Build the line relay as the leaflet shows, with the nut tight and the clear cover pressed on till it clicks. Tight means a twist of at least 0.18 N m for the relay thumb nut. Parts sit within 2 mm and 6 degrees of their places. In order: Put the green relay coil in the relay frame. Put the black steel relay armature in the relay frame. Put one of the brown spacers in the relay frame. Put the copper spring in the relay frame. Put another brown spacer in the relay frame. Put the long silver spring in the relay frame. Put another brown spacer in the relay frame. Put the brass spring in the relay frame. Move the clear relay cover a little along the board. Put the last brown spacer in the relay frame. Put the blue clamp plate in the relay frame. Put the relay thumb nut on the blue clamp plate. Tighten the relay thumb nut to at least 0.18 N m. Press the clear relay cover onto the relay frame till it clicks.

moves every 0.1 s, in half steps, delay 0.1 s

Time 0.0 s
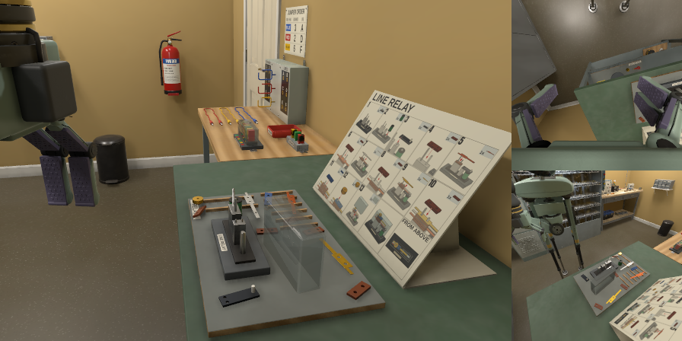C522 R454544310500600500506500600120e394526259

hold
B500502500
B501508500
B501515500
B502523500
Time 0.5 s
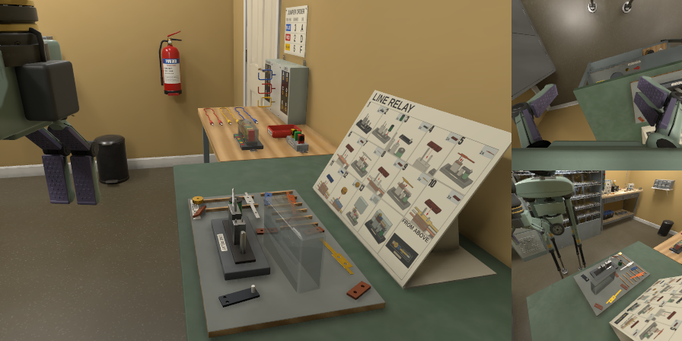C522 R454544311500600500506500600120e394526260

B502530500
B503536500
B503539501
B504541501
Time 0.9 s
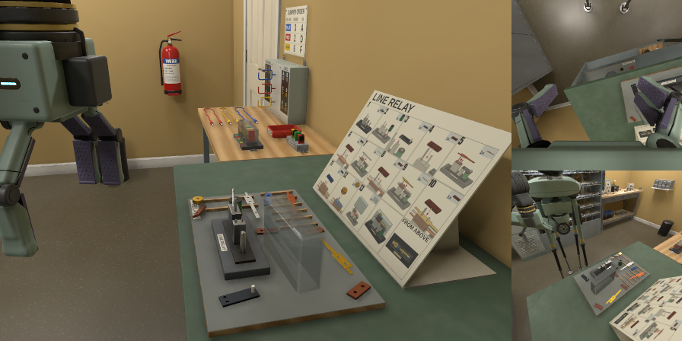C522 R456544324500600500506500600120e395526271

B504541501
B503539500
B502535500
B502531500
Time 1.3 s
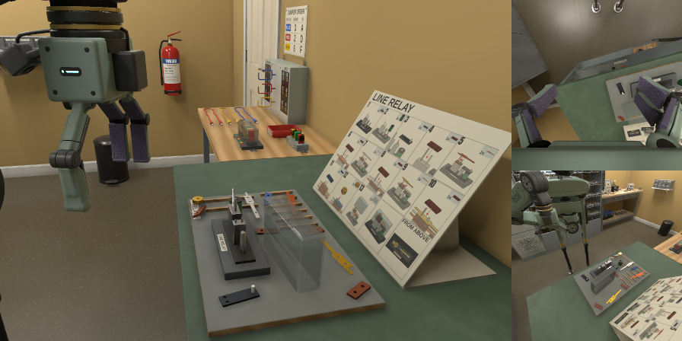C522 R459544343500600500506500600120e398526292

B502525500
B502518500
B501510500
hold
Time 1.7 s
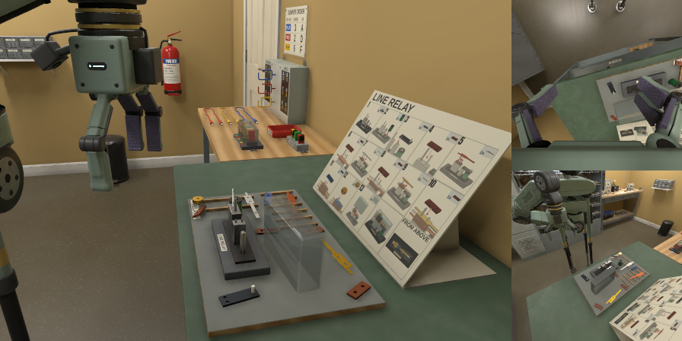C522 R460544351500600500506500600120e400526299

hold
hold
hold
hold
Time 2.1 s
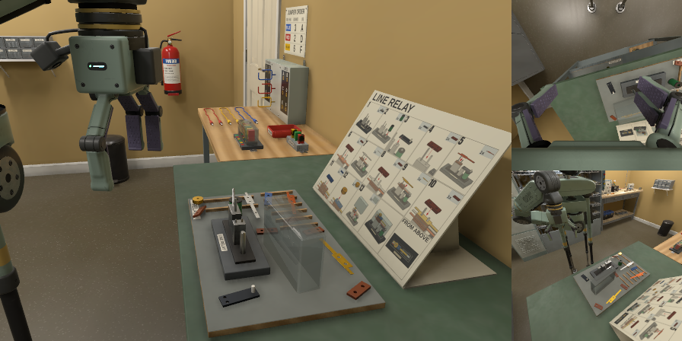C522 R460544351500600500506500600120e400526300

R502500511500498497500e496492502
R504500525502496494500e488482506
R507502549502490487500e487474511
R509502570504486481500e500480510
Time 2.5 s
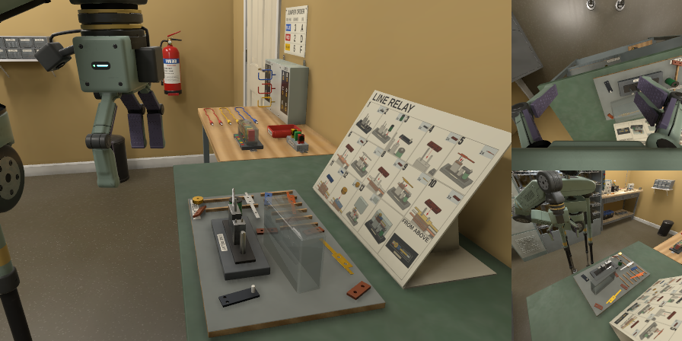C522 R461544354503600501504499600120e399524300

R512502593504484474500e519488508
R515504607504482471500e544500507
R515504612505480469500
R517502610505478469500
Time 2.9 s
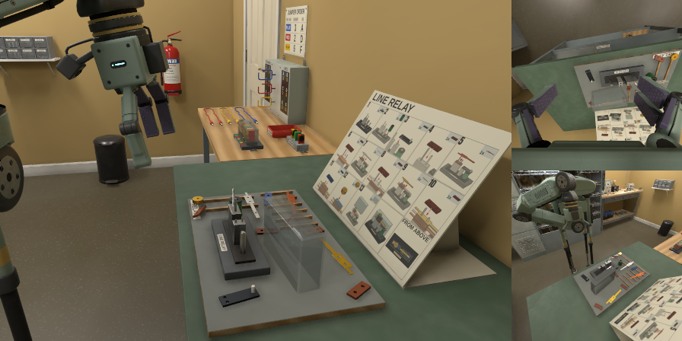C522 R463545374521598504492498600120e402521302

R513502598503482472500
R510502586500484476500e548486522
R507502559500490483500e547500514
R505500533503494490500e540512506
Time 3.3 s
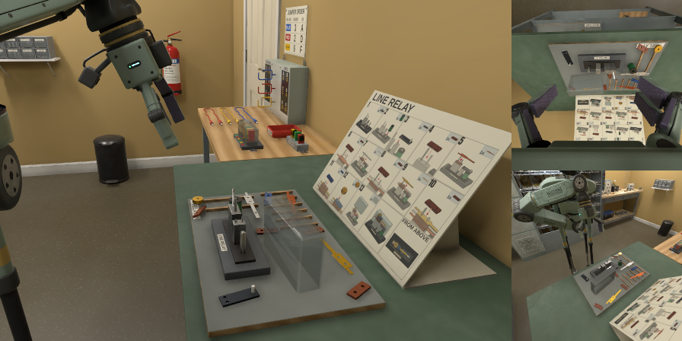C522 R466545393538592508479500598120e412518307

R504500515e529516501
R501500508501498498500e524516500
hold
R500500503
